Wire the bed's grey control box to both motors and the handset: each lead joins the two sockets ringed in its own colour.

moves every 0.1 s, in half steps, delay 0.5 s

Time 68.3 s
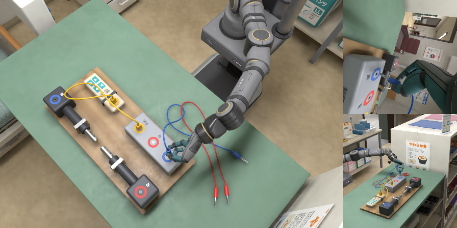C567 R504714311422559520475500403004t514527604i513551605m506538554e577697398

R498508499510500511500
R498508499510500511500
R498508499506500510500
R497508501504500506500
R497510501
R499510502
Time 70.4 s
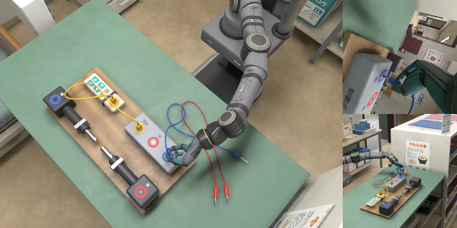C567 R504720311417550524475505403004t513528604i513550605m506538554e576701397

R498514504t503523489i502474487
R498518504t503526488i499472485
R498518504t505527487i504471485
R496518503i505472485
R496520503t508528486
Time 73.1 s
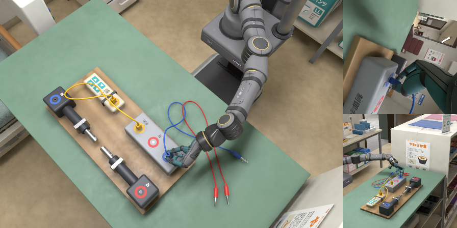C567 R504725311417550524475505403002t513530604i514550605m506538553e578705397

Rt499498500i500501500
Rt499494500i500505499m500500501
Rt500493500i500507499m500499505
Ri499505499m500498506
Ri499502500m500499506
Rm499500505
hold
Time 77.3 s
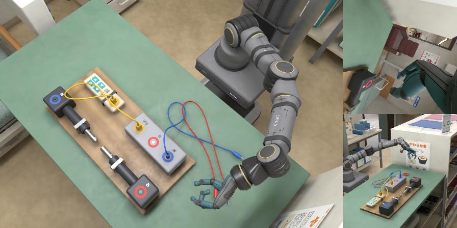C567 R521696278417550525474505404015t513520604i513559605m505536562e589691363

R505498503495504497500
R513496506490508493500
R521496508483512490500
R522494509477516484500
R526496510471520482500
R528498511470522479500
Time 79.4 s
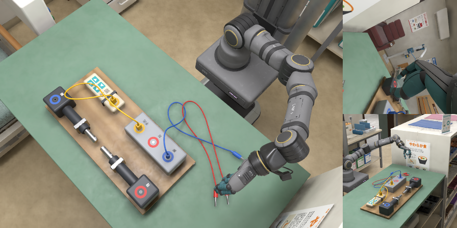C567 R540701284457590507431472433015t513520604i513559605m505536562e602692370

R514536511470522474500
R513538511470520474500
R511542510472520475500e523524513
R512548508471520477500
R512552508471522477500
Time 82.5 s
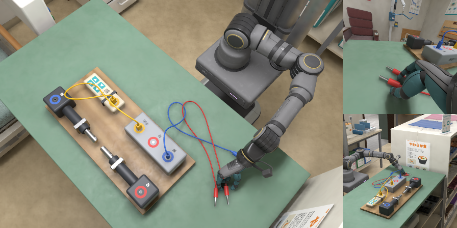C567 R552745288502583445400500496015t513520604i513559605m505536562e620709383

Rt500509498i501491498m500500498
Rt501515497i502486496m500500497
Rt500509498i501492498
Rt500493502i499508502m500500502
Rt499496501i499504501
Rt500501500i500499500m500500501
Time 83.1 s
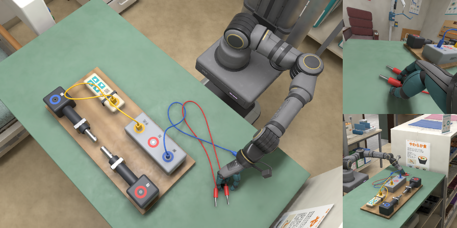C567 R552745288502583445400500496013t513521604i513557605m505536562e620709383

Rt500506499i501493499m500500497
Rt500507499i501493499m500500497
Rt500507498i500494498m500500497
Rt500503499i500497499m500500497
Rt500504499i500496499
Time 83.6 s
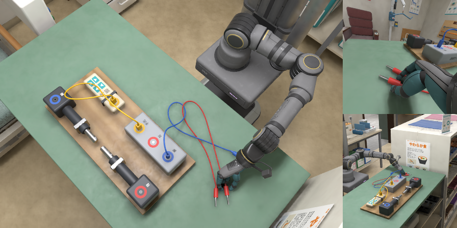C567 R552746288502583445400500496009t513524604i513555605m505536562e620709383

Rm500500497
hold
Rm500501498
hold
hold
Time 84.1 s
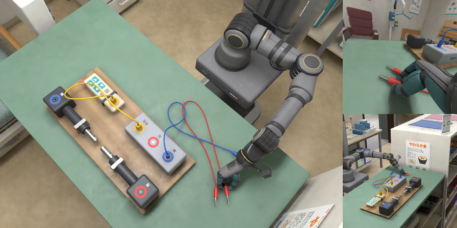C567 R552746288502583445400500496004t513528603i513552604m505536557e620709383

R496480500505496504500
R492458498512492508500
R481434498518488513500e485474484
R471424495523484516500e476468475
R461422494528482520500e468464469
R450424494530480521500e461462466
R442430492532480522500e454466462
R437434492532480522500
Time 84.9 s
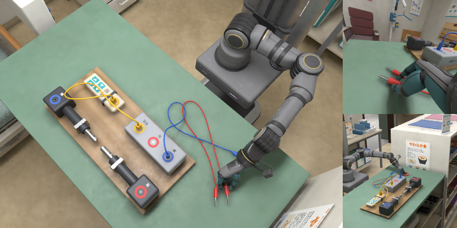C567 R551743288502585447400498494004t513528604i513551605m505537554e620708382

R435442491530480521500
R433448492530480521500
R430454493530480521500
R430458493532478522500
R431462491532478522500
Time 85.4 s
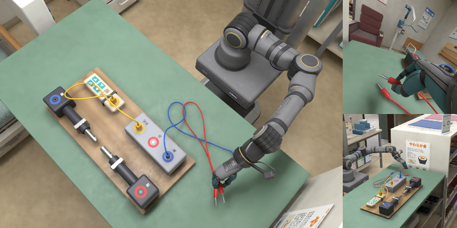C567 R542726287494594466403486478004t513528604i513551605m505537554e613700375

R431466491532480522500
R431468491530480521500
R432472494530480521500
R434476495530478521500
R435480493532478522500
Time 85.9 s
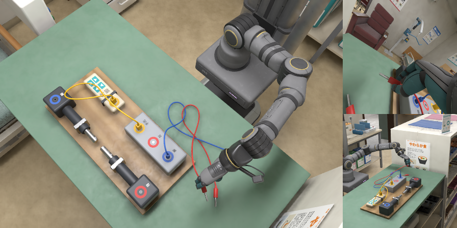C567 R527715286482598488411478459004t513528604i513551605m505537554e600694368

R435484493531480524500
R436488494529480523500
R438492495530480521500
R441496494530478521500
R443500495532480522500
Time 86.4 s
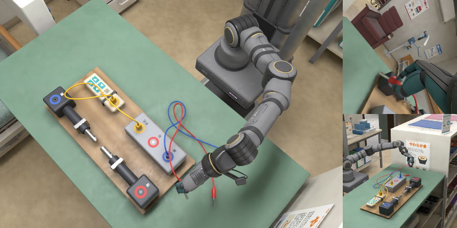C567 R511708284466594508423477440004t513528604i513551605m505537554e586691363

R445504494532480522500
R449510495532480522500
R453516495530478521500
R463520498528480520500
R472524498524484518500
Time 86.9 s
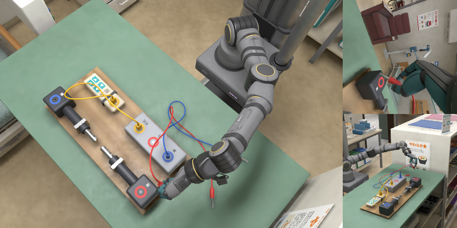C567 R497705283448582523438482424004t513528604i513551605m505537554e572691361

R482526500520486514500
R488522501515490510500t500503499i501497499e509522495
R495516502510494507500t499497502i499503502m500499508
Rt499499502i499501502
R497504501t499500502i499500502
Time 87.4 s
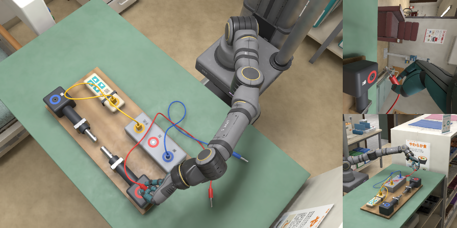C567 R486707282431565531454493412003t513529603i513550604m505537554e563694360

Rt500504500i501495500
Rt500505500i501494500m500501501
Rt500505500i501494499
R499498502t500502499
Rt501508497i502491497m500500499
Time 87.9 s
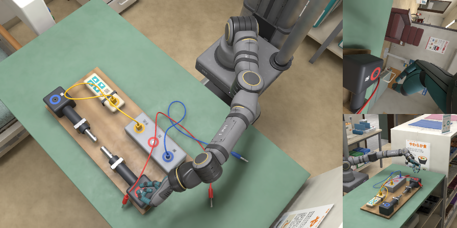C567 R483712282424555533460500408000t513530604i513550605m505536560e564698359

Rt501505498i501495498m500500497
Rt500504499
Rt500504499m500500497
Rm500500497
Ri500496499
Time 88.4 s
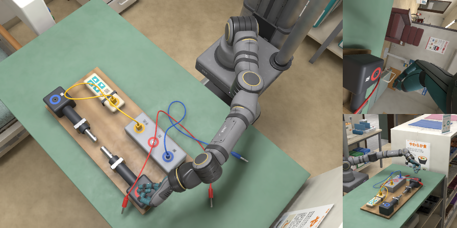C567 R483712282424555533460500408000t513534605i514544606m505537562e564699359

R499498502498502499500t500503499i500497499m500500499
R496498503492506498500t500499500i500501500m500500501
R496496505486510498500t500492500i499508500m500500504
R496494505478516496500t500489500i499512500m500500505
R497492507472520493500i499510500
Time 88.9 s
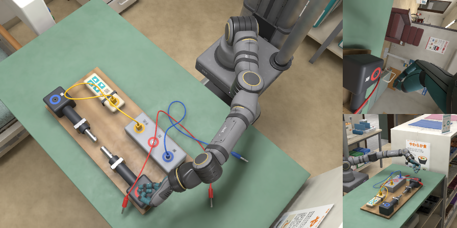C567 R483712282424555533460500408000t513535604i514543605m505537558e564699359

R494492508466522492500
R494492508464524492500
R494492508464526492500
R493492510463526489500
R492492512463526489500
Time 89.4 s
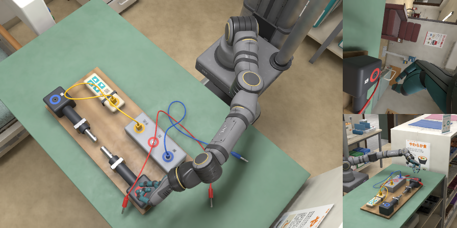C567 R483711282427560533453492412005t512527604i513552605m505537562e564699359

R492492512463526489500
R492492512465526490500
R492492512466526488500
R495492511466526488500
R494494513464526487500
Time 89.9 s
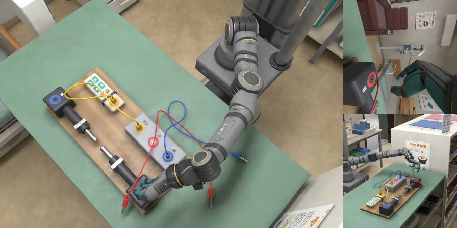C567 R482710284438574527436473428010t512523604i513555605m505537562e563699359

R494496513464526487500
R492496512465528485500
R492496512467528486500
R492498512467528486500
R494498513468528484500
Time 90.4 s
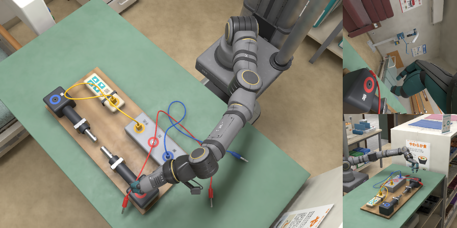C567 R481709286450585517421463451010t512523604i513555605m505537562e562697359

R494498513468528484500
R492500512469528485500
R494502513469530485500
R495504511469530485500
R494504513469530485500
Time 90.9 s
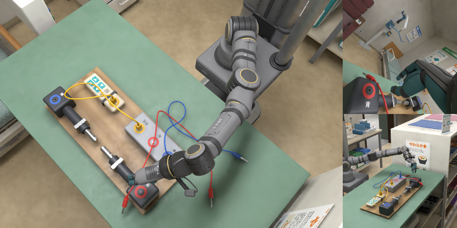C567 R480709288461592502409462480010t512523604i513555605m505537562e560696360

R495506511469530485500
R495510511470530483500
R496514509470532483500
R495516511472532484500
R496516509475528488500
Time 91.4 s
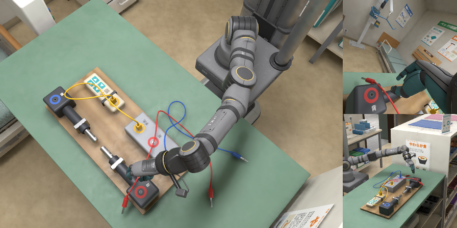C567 R479709289471595486404472510010t512523604i513555605m505537562e557694361

R497518507478524490500
R498518504482520491500
R498514504486516493500
R498510504491510496500
hold
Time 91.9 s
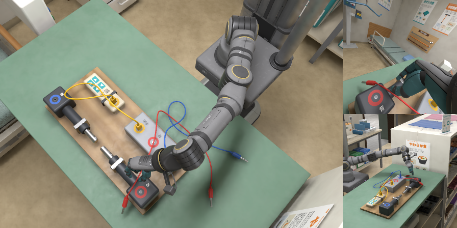C567 R479712291477593471408489538010t512523604i513555605m505537562e554694361

hold
hold
R500504500498500499500e502510496
R502512501
R502520501
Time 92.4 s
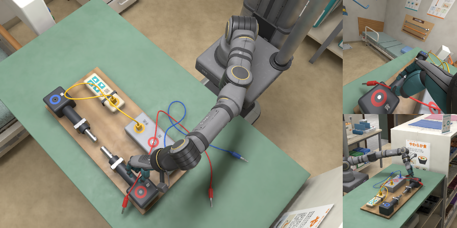C567 R478716291478590463414499550010t512523604i513555605m505537562e555694361

R502524501
R499524502501500498500
R500524500
R499520502
R499516502
R499510502
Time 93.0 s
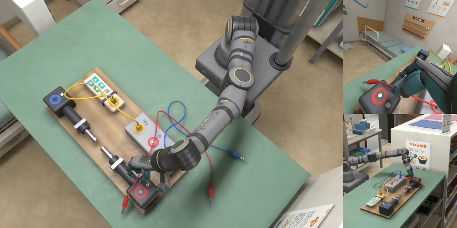C567 R479718291478590462414500550010t512523604i513555605m505537562e556697360

hold
hold
hold
Rt501503500i500498500
Rt500505500i500495500
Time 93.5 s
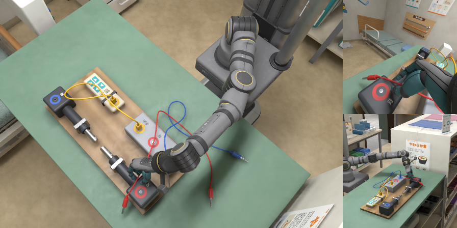C567 R479723291479590462414501550010t512523604i513555605m505537562e558699360

R499500502t500505500
Rt500505500i500495500
Rt500504500i500495500
Rt500504500i501495500
Rt500504500i501494500
Rt500504500i501494499
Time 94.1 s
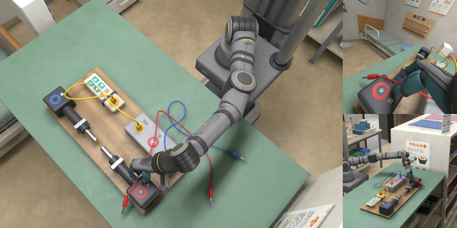C567 R479724291479590462414501550006t513527604i513553606m505537562e558699360

Rt500505500i501494499
Rt500506500i501493498
Rt500507499
Ri501494498
Rt501512496i502489496m500500498
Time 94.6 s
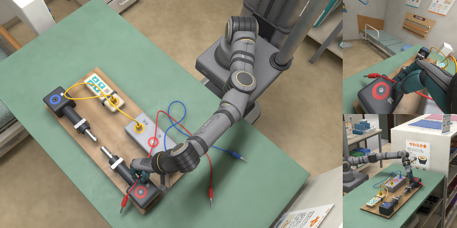C567 R479724291479590462414501550000t513532605i514546606m505537562e559699359

Rt502517493i503483493m500500497
Rt501518492i503481492
Rt501518493m500500497
hold
Rm500500497
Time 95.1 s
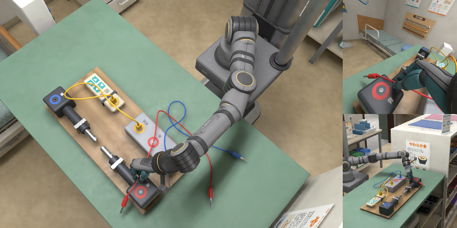C567 R479724291479590462414501550000t513534606i514545606m505537562e559699359

hold
Rm500500497
R497498501
R499490502m500500498
R499480502m500500498
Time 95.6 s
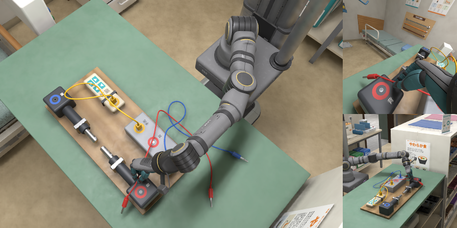C567 R479724291479590462414501550000t513534605i514545606m505537558e559699359

R503468504
R504458506m500501498
R508452511m500501499
R514452513
R518458518
R521464517
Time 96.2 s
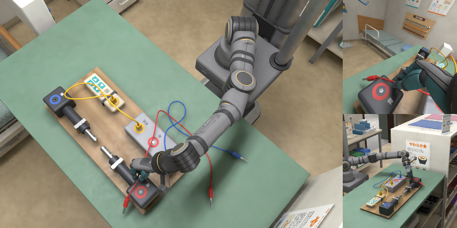C567 R479722291479590462414500550000t513535605i514545606m505537554e558699360

R516474517
R513482515
R508490511
R505492507
hold
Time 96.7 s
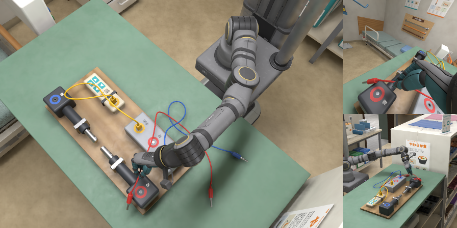C567 R482713293479590462414501550000t513535605i514545606m505538553e560694360

hold
hold
R504504506
R508508511
R514516518e537516493
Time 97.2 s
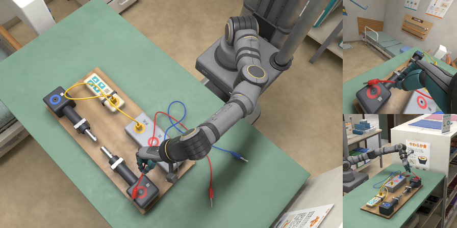C567 R485709296479590462414501550000t513535605i514545606m505538553e566692360

R515520519e540520495
R517528519e546520498
R518532518
R516538517
R515538516
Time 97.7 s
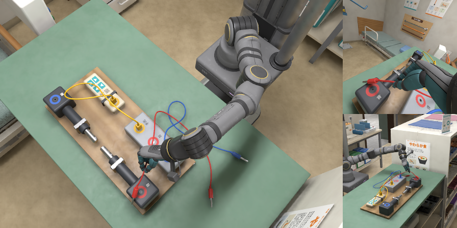C567 R486710297479590462414501550000t513535605i514545606m505538553e568692360

R513534515
R511532514
R506524510
R504520506
R502512505
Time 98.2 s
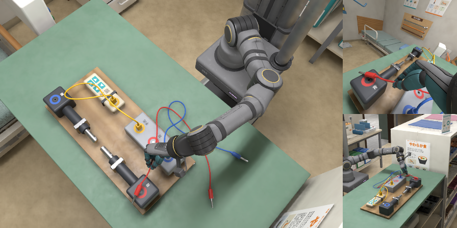C567 R490717301479590462414501550000t513535605i514545606m505538553e577696360

R501508503
hold
hold
hold
hold
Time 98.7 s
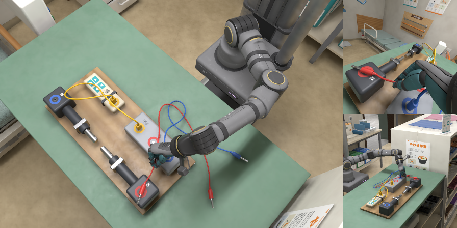C567 R492723303479590462414501550000t513535605i514545606m505538553e583699360

hold
hold
R499498502t501510496i502489496m500499502
Rt500496499i500503499m500498506
Rt500487499i499513499m500499506
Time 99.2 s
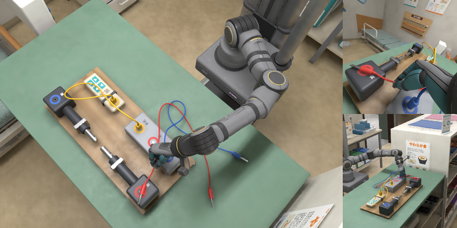C567 R492724303479590462414501550000t513535605i514545606m505538553e584700360

Rt500485499i499515499m500499506
Ri499513500m500500502
Rt500495500i499505500m500500502
Rm500500502
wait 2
Rm500501501
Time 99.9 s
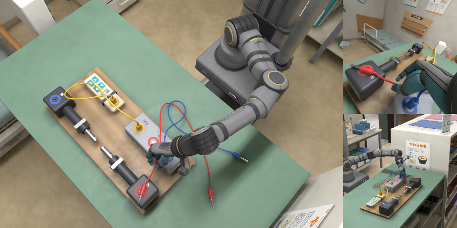C567 R492724303479590462414501550008t513525604i513554605m505536559e584700360

hold
R497496501
R496484498
R495470496
R490458484497494501500
R483456472494486504500
R473462454489476504500
R468474442488470506500e461486499
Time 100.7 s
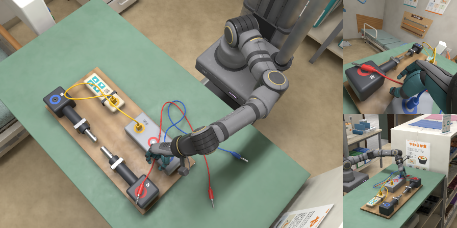C567 R492724303479590462414501550016t513520604i512559605m505537562e584700360

R468490442487470505500e461494497
R470504448487472505500e465502494
R477512460489476504500
R484516474492482503500
R491516487495488502500
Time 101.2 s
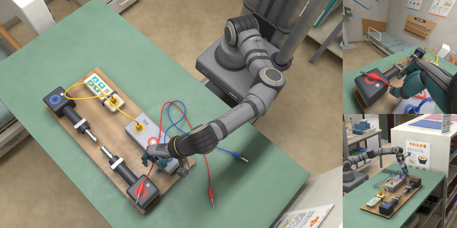C567 R490716298480589458410500544016t513520604i512559605m505537562e579695360

R495512496
hold
hold
hold
R497500501
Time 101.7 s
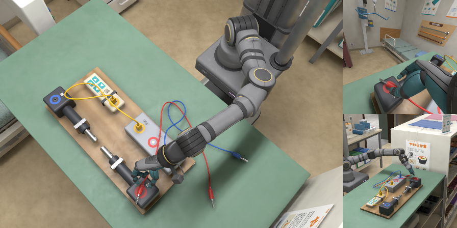C567 R484716287487585448403500525016t513520604i512559605m505537562e572695359

R497504501499502502500
R496508500497504501500
R495510502497506501500
R495512502497508501500
R495512502497508501500
R496512500497506501500
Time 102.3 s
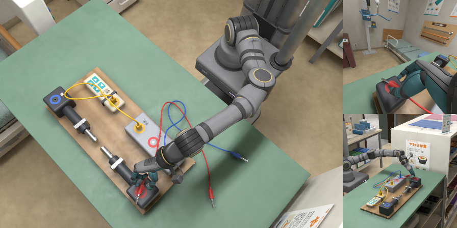C567 R484718286488584447403500523016t513520604i512559605m505537562e572695359

R496512500498504499500
R496512503498504499500
R496512503
R497512501
R497512501
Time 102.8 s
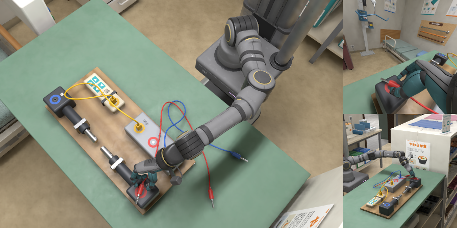C567 R483720286484583446404500527016t513520604i512559605m505537562e572698359

R497512501
R497512501
R497512501
hold
R497498501t499501500
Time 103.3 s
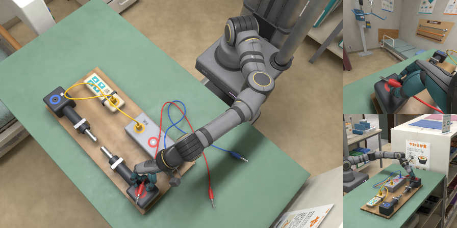C567 R483723286483582445405500530016t513520604i512559605m505537562e572699359

Rt500507499i501494499m500500499
Rt500513497i501489498m500500497
R499500502t501515496i502487497
Ri501490497m500500497
Rt500509497i501491497m500500497
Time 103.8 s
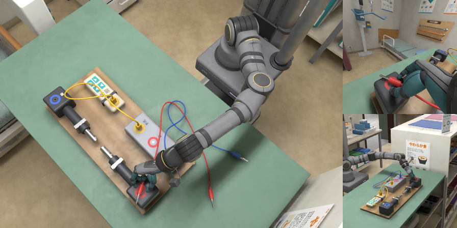C567 R482725286483582445404500530016t514520604i513559605m505537562e573700359

Rt500504499i501495499
Rt499499501i500500501m500500497
Rt499500500i500498500
Rt500501500m500500498
Rt500504499i500495499m500500498
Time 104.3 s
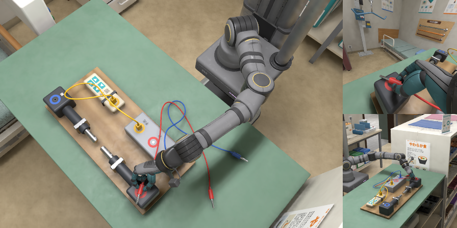C567 R482725285483582445405500530003t514529603i514552604m506537559e572700359

Rm500501498
hold
Rt500505499i501495498
Rt500507499i501493498
Rt500508498i501492497
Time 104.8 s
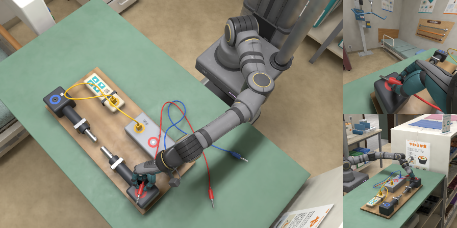C567 R482725286483582445405500530004t513528603i513552604m506537555e573700359

Rt501510497i502490497
Rt501511496i502489496m500500499
Rt501513496i502487496
hold
Rt501510496i502489496
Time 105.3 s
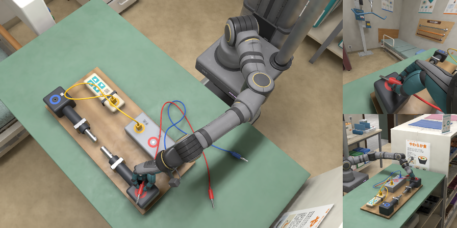C567 R482725286483582445405500530004t513528604i513551604m506538553e572700359

Rt500512496i502487495
hold
R499496502504498502500
R499486502509492504500
R498476499516488508500
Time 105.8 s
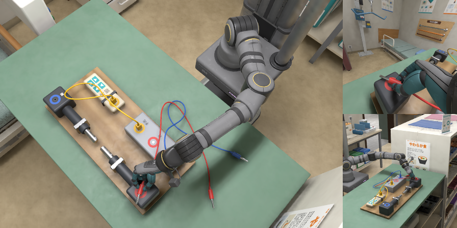C567 R482725286483582445405500530003t514529604i513551605m506538553e573700359

R498466499522482510500t501508497i502492497
R497462496525478512500t501504499i501496499
R499460497529476514500
R499462497530474517500m500500501
R499464497530474517500t500505499i500494499
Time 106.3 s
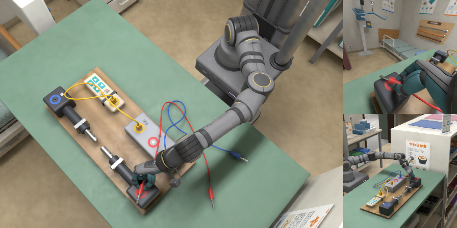C567 R482724286483583447404498528003t513529604i513551604m506538552e572700359

R499468497530474517500
R500472496532474516500
R500474496532474516500t500507498i501493498
R499476497532474517500
R500478496532474517500
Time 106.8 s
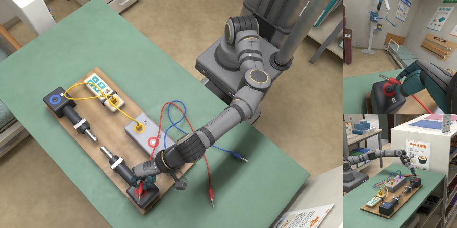C567 R482716285482591462402485510004t513528604i514552605m506538553e569696359

R500478496532474517500
R500480496532476517500
R502482496532476517500
R502484496532476517500
R502486496532474516500
